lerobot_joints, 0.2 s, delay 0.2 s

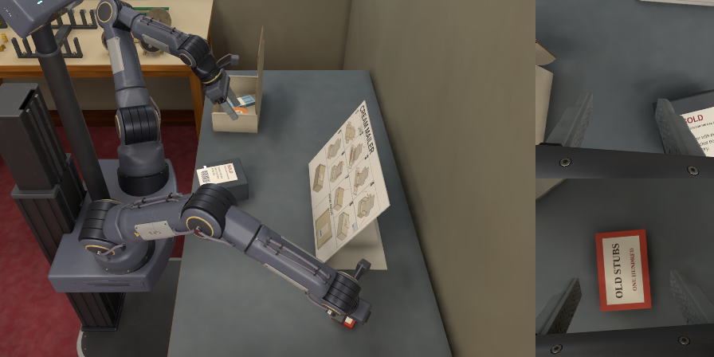R joints 8 54 -26 54 30 64 -92, 648 -337 823, 23 36 -91, 84 -55 0, 84. L joints -65 -29 -41 128 -52 63 37, 354 255 993, 47 -3 -88, -5 -100 1, 60. Torso joints 429. Base. Camera 442 -941 1873, 1 71 -70, 100 -1 0
{"right_j1.pos": 8.0, "right_j2.pos": 54.3, "right_j3.pos": -25.7, "right_j4.pos": 54.3, "right_j5.pos": 29.9, "right_j6.pos": 64.4, "right_j7.pos": -91.6, "right_grip.pos": 77, "left_j1.pos": -65.5, "left_j2.pos": -28.5, "left_j3.pos": -41.4, "left_j4.pos": 127.6, "left_j5.pos": -52.1, "left_j6.pos": 63.2, "left_j7.pos": 37.2, "left_grip.pos": 54, "t1.pos": 428.5, "forward.pos": 0.0, "left.pos": 0.0, "turn_left.pos": 0.0}

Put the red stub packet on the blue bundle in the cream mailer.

{"right_j1.pos": 7.9, "right_j2.pos": 54.6, "right_j3.pos": -25.6, "right_j4.pos": 54.4, "right_j5.pos": 29.9, "right_j6.pos": 64.1, "right_j7.pos": -91.4, "right_grip.pos": 70, "left_j1.pos": -65.5, "left_j2.pos": -28.5, "left_j3.pos": -41.4, "left_j4.pos": 127.6, "left_j5.pos": -52.1, "left_j6.pos": 63.2, "left_j7.pos": 37.2, "left_grip.pos": 54, "t1.pos": 428.5, "forward.pos": 0.0, "left.pos": 0.0, "turn_left.pos": 0.0}
